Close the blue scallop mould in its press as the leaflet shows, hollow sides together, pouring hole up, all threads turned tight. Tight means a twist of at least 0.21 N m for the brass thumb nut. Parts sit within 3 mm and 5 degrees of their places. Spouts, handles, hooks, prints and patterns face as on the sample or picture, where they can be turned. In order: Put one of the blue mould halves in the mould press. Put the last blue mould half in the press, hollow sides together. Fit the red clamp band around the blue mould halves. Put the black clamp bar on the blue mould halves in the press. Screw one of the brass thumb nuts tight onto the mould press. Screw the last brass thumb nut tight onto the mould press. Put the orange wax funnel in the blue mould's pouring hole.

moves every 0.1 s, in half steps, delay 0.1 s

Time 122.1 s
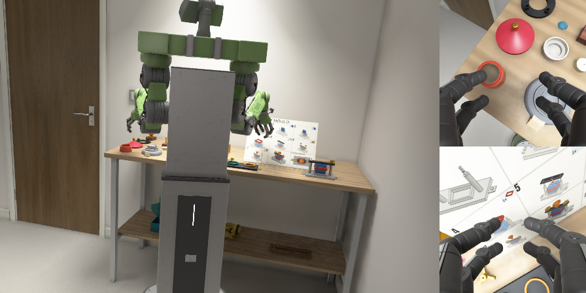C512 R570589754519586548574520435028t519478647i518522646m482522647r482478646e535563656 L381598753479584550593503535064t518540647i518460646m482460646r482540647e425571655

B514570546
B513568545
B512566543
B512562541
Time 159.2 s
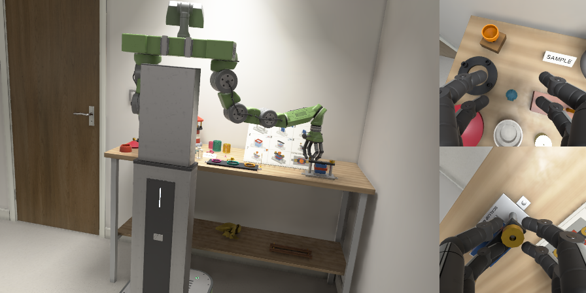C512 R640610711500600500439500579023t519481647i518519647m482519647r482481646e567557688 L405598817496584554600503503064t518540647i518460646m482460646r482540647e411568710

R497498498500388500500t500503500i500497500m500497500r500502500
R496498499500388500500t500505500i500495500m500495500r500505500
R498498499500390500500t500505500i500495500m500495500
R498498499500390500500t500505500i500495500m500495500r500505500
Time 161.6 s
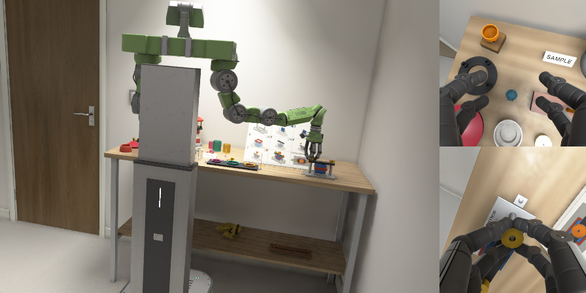C512 R640610711500600499477501597000t519492646i518508646m482509646r482491646e567554688 L405598817496584554600503503064t518540647i518460646m482460646r482540647e411568710

R497496498500610500500t499501500i500499500
R497496498501610498500t499500500m500497499r500501500
R497496498501610498500i500499500m500498499
R497496498500612500500
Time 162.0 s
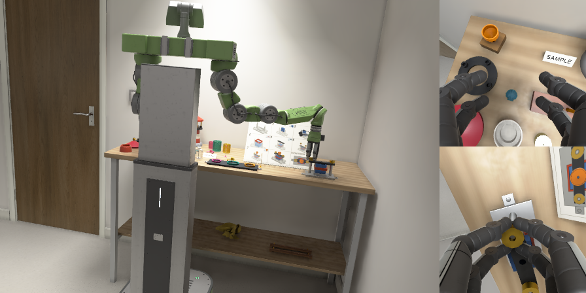C512 R640610711500600500552500585001t519492647i518509646m482510647r482490646e567550688 L406598817496584554600503503064t518540647i518460646m482460646r482540647e411568710

R497496498500612500500i500500499r500501499e504496501 Le500498503
R497496498500612500500
R497496498500612500500
R497496498500612500500
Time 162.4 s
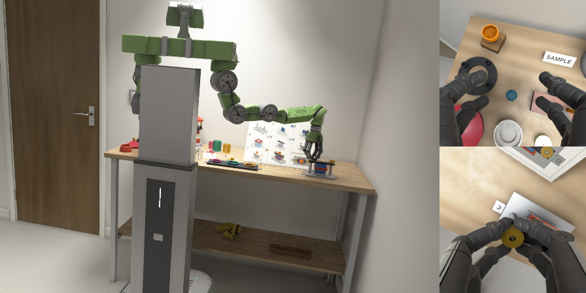C512 R640610711499600500599501514002t519491647i518509646m482511647r482490646e567547688 L406598817496584554600503503064t518540647i518460646m482460646r482540647e411567710

R497496498501612498500i500499500
R497496498501610498500i500498500m500497499
R497496498500610500500r500502500
R497496498500612500500
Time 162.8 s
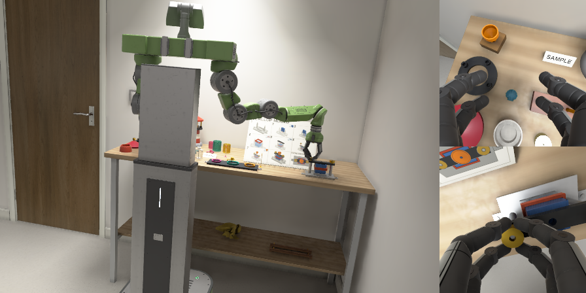C512 R640610711500600500580500440001t519491647i518509646m482511647r482490646e567543688 L405598817496584554600503503064t518540647i518460646m482460646r482540647e411567710

R496496499500612500500r500501499
R496496499500612500500r500501499
R496496499500612500500i500500499
R496496499500594500500t499500500i500501500m500499500r500500499
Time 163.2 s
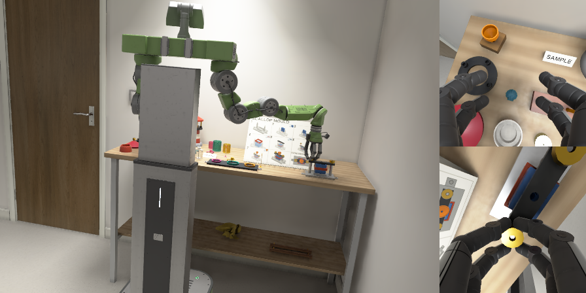C512 R640610711500600500524500403001t519491647i518509646m482511647r482490646e567542688 L406598817496584554600503503064t518540647i518460646m482460646r482540647e411567710

R496496499500556500500t500496500i500504500m500502500r500497500
R496496499500522500500t500492500i500508501m500507500r500493501
Rt499491500i500509501m500508500r500492501
Rt499493500i500508500r500493500
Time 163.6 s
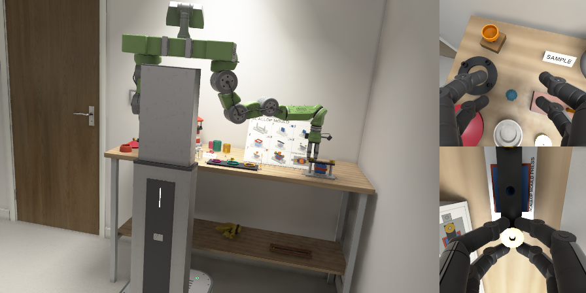C512 R640610711500600500479500402012t519485647i518514647m482514647r482485647e567541688 L405598817496584554600503503064t518540647i518460646m482460646r482540647e411567710

R498498499500500500500t500497500i500504500r500497500
hold
Re497544500
R497498498
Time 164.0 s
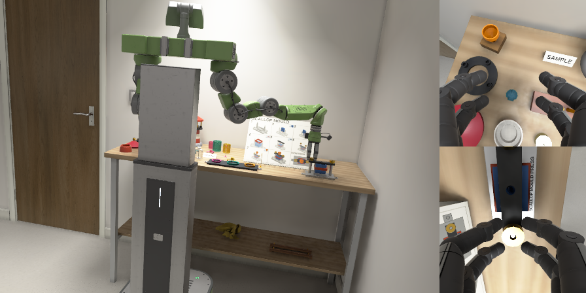C512 R640610711500600500479500402022t518481647i518519647m482519647r482481647e567541688 L405598817496584554600503503064t518540647i518460646m482460646r482540647e411567710

R497498498500496500500
R497498498500462500500
R497498498501420498500
R497498498501394498500
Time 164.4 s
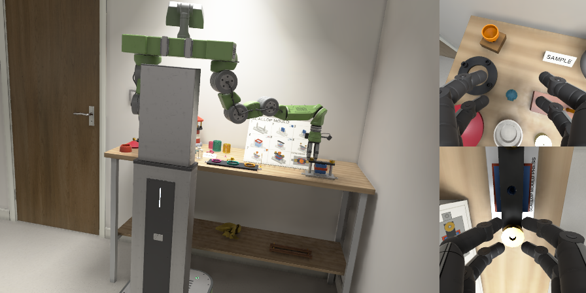C512 R640610711500600500488500401022t519481647i518519647m482519647r482481647e567542688 L405598817496584554600503503064t518540647i518460646m482460646r482540647e411567710

R497498498500390500500
R498496499500390500500
R498498499500388500500
R498498499500388500500
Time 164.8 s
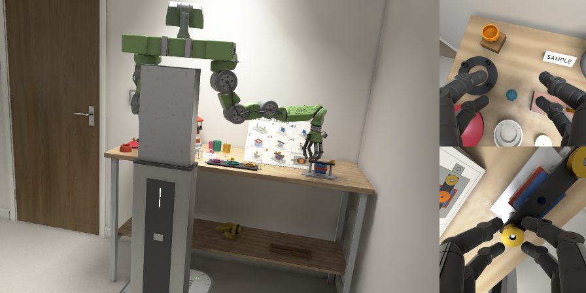C512 R640610711500600500559500419022t519481647i518519647m482519647r482481647e567545688 L405598817496584554600503503064t518540647i518460646m482460646r482540647e411567710

R497498498500390500500
R498496499500390500500
R497498498500390500500
R498498499500390500500
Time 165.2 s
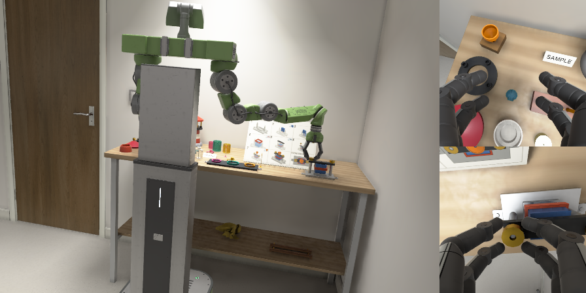C512 R640610711499600500599500485022t519481647i518519647m482519647r482481647e567548688 L405598817496584554600503503064t518540647i518460646m482460646r482540647e411567710

R497498498500388500500
R498498499500388500500
R496498499500390500500
R496498499500390500500
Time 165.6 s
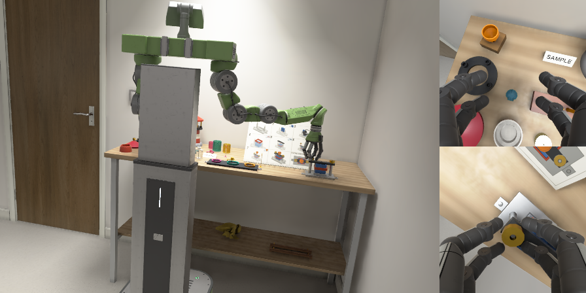C512 R640610711500600499581500559022t519481647i518519647m482519647r482481647e567551688 L405598817496584554600503503064t518540647i518460646m482460646r482540647e411567710

R497496498500390500500
R498498499502388501500
R498498499500388500500
R498498499500388500500
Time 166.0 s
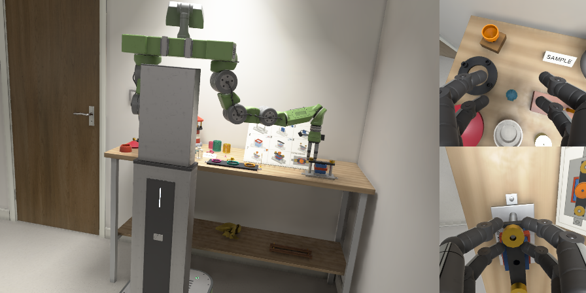C512 R640610711500600500506500600022t519481647i518519647m482519647r482481647e567555688 L405598817496584554600503503064t518540647i518460646m482460646r482540647e411567710

R497498498500390500500
R498496499500390500500
R497498498500390500500
R496498499500390500500
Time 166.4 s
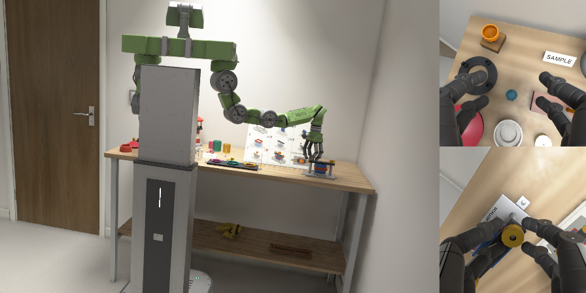C512 R640610711500600500442500581022t519481647i518519647m482519647r482481647e567557688 L405598817496584554600503503064t518540647i518460646m482460646r482540647e411567710

R497498498500390500500
R498498499500390500500
R498498499500394500500
R498498499501428498500
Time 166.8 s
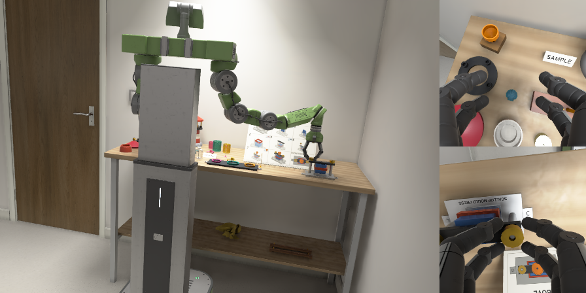C512 R640610711500600500401500517022t519481647i518519647m482519647r482481647e568560688 L405598817496584554600503503064t518540647i518460646m482460646r482540647e411567710

R497498498501468498500
R497498498500494500500
hold
hold
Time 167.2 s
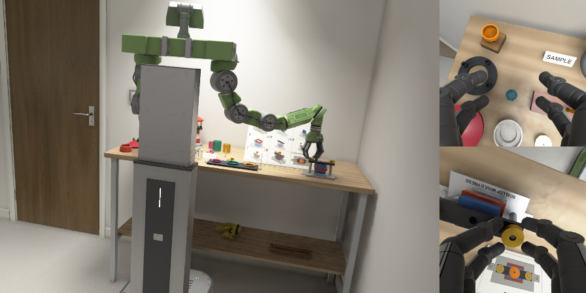C512 R640610711500600500401500485022t519481647i518519647m482519647r482481647e568561688 L405598817496584554600503503064t518540647i518460646m482460646r482540647e411567710

Rt500503500i500497500m500497500r500502500
Rt500505500i500495500m500494500r500505500
Rt500505500i500495500r500505500
Rt500505500i500494500m500494500r500505500
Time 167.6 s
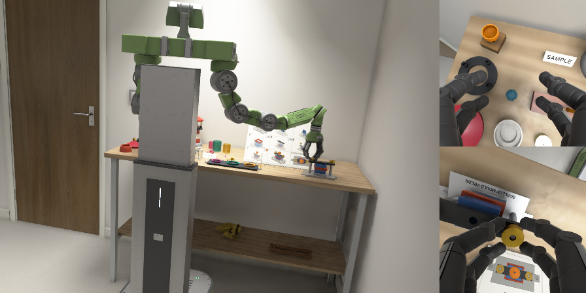C512 R640610711500600500401500485015t519485647i518516647m482515647r482484647e568561688 L405598817496584554600503503064t518540647i518460646m482460646r482540647e411567710

Rt500505500i500494500m500494500r500505500
Rt500505500i500494500m500494500r500505500
Rt500500499i500494500m500499500r500505500
Rt500505498i500492497m500491496r500507497
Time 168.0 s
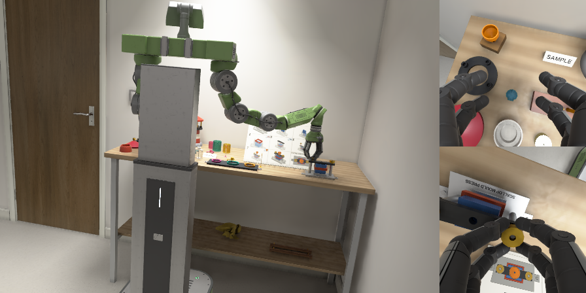C512 R640610711500600500401500485006t519489647i518511648m482511648r482488647e568561688 L405598817496584554600503503064t518540647i518460646m482460646r482540647e411567710

Rt500517491i500476486m500474486r500524487
Rt500527484i500463473m500461473r500537474
Rt499528482i500460469m500460469r500540470
Ri500461471m500463472r500538472
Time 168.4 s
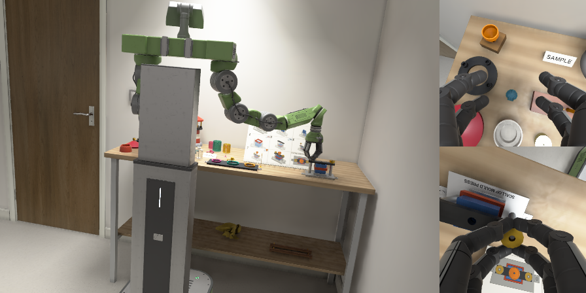C512 R640611711500600500401500485000t520496643i518507645m482502643r482496643e568561688 L405598817496584554600503503064t518540647i518460646m482460646r482540647e411567710

R500492497r500534474
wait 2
R500492497501544498500
R500492497501588498500
R500492497501612498500
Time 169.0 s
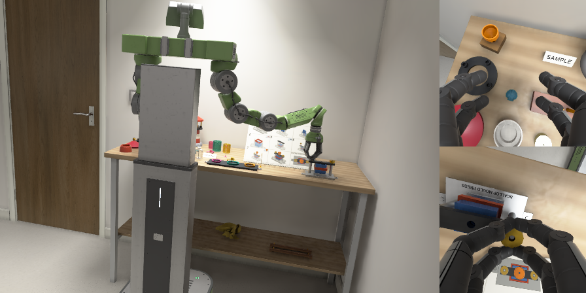C512 R640611711500600500400500504000t520497643i518507645m482502644r482496643e567561688 L405598817496584554600503503064t518540647i518460646m482460646r482540647e411567710

R500492497500612500500
R498492496500614500500
R498492496500614500500
R498492496500614497500
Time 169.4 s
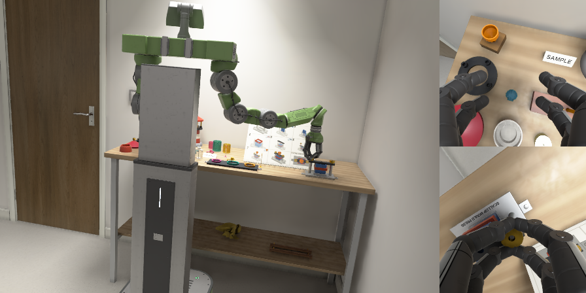C512 R640611711499600500439500580000t520497643i518507645m482502644r482496643e567556688 L406598817496584554600503503064t518540647i518460646m482460646r482540647e411567710

R498492496498612499500
R496492495500612500500
R495492496500612500500e500486500
R495492496501614498500
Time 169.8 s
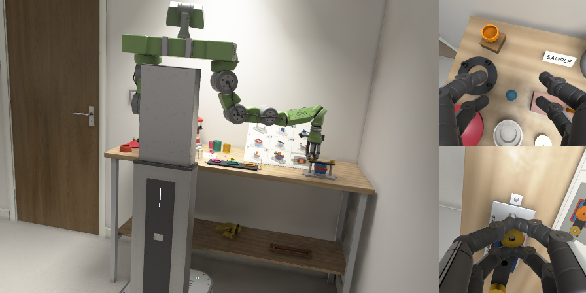C512 R641611711499600500513500599000t520497643i518507645m482502644r482496643e567553688 L406598817496584554600503503064t518540647i518460646m482460646r482540647e411568710

R495492496501614498500
R495492496500612500500
R495492496500612500500
R494492498498612499500
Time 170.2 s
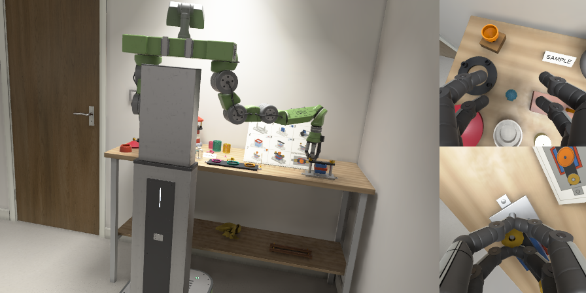C512 R641611711499600500574500568000t520497643i518507645m482502644r482496643e567551688 L406598817496584554600503503064t518540647i518460646m482460646r482540647e411568710

R494492498498612499500
R496492499500612500500
R496492499500612500500
R496492499500612500500
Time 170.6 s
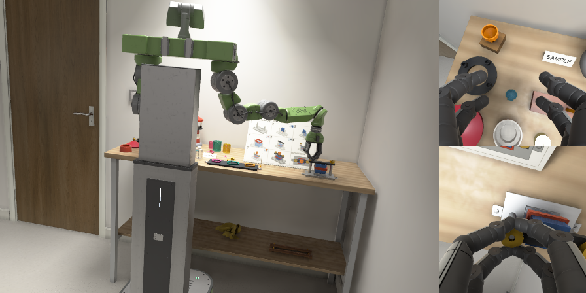C512 R641611711499600500599501486000t520497643i518507645m482502644r482496643e567545688 L406598817496584554600503503064t518540647i518460646m482460646r482540647e411568710

R496494499501612498500
R496494499501612498500
R494494501500612500500
R497496500500612500500
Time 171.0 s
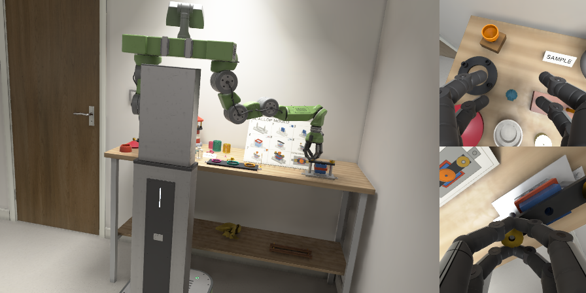C512 R640611711500600500560500420000t520497643i518507645m482502644r482497643e566542688 L405598817496584554600503503064t518540647i518460646m482460646r482540647e411568710

R497496500500612500500
R497498500500614500500r500533475
R496498505500608500500t498521486m500464472
R498498506500570500500
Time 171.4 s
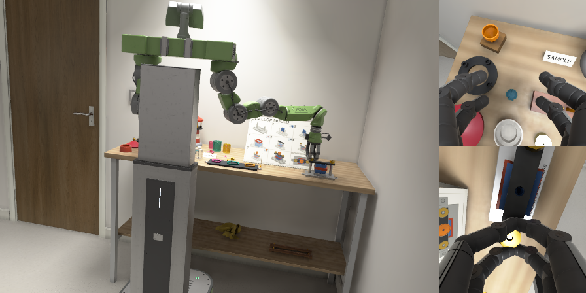C512 R640611710500600500496500400000t520500642i518505645m482504644r482498643e566542688 L405598817496584554600503503064t518540647i518460646m482460646r482540647e411568710

R501498506500530500500t498492505i500501502m500501502r500495504
Rt498495505i500502501m500499502r500497504e499546502
Re499546502
Rt498500499i500488494m500484492r500506497
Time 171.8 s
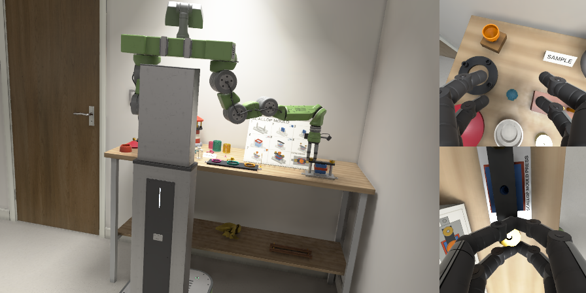C512 R640610710501600500474500403000t521499644i518507647m482511649r482499644e566542688 L405598817496584554600503503064t518540647i518460646m482460646r482540647e411568710

Rt498511493i500471483m500467480r500521486
Rt498516489i500465477m500461473r500526480
R502498504t498508494i500475485m500472482r500517488
R502494504t499492501i500495496m500492494r500497499
R502490504t499482504i500510500m500508499r500482503
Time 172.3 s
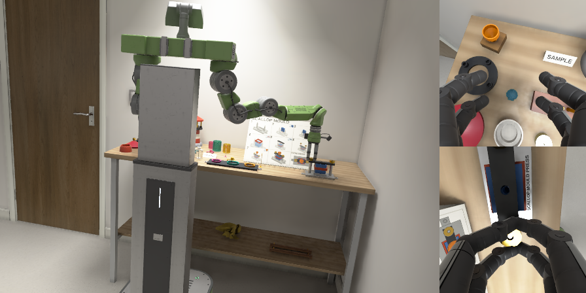C512 R640610710500600500474500403000t521501642i518507646m482509648r482501643e566542688 L405598817496584554600503503064t518540647i518460646m482460646r482540647e411568710

R501486506t499480505i500515501m500510500r500481504
R504484508t499477506i500517502r500480505
R503484512t498478505i500507501r500480504
R505482516t498478505i500501500r500480504
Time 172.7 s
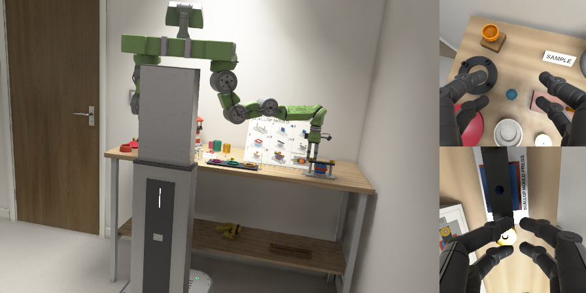C512 R639610708499600499474499404010t521492643i518519647m482518647r482492644e566542688 L405598817496584554600503502064t518540647i518460646m482460646r482540647e411568710

R505484516t498479505r500481503
Rt499500501r500498501
R498496496t500509499i500498500r500506499
Ri500499500
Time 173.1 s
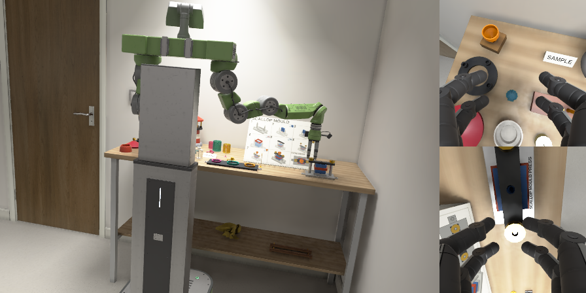C512 R640608712500600500474500403033t519471648i518520647m482519647r482473648e567541688 L405598818496584554600503503064t518540647i518460646m482460646r482540647e411568710

Rt500505499i500499500r500505499
hold
Rt500501500
R498500503
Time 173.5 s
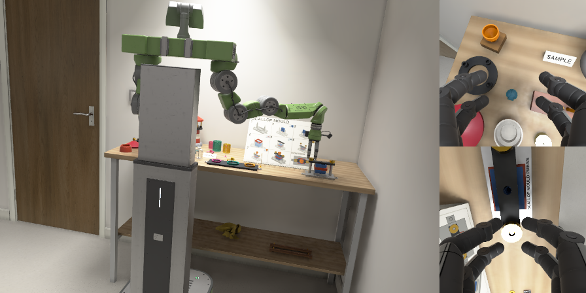C512 R640607711500600500474500403023t519480647i518519647m482519647r482480647e566541688 L405598817496584554600503503064t518540647i518460646m482460646r482540647e411568710

hold
hold
R497496498
hold
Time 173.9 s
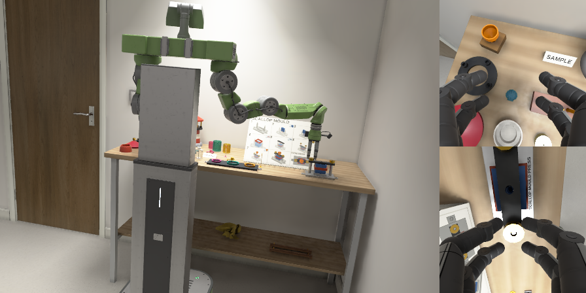C512 R640608711500600500474500403022t519481647i518519647m482519647r482481647e566541688 L406598818496584554600503503064t518540647i518460646m482460646r482540647e411568710

hold
R498498499500460500500
R498498499500420500500
R498498499500400500500
